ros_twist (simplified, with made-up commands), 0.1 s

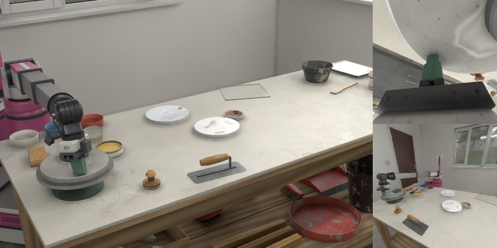R 712 -899 113, 12 -12 -98, 2 99 -12, 0. Camera 1398 -2090 822, -25 88 -39, 97 26 -4

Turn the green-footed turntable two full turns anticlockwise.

twist: {linear: {x: 0.078, y: 0.135, z: 0.000}, angular: {x: 0.00, y: 0.00, z: 0.00}}
gripper: {position: 0.000}
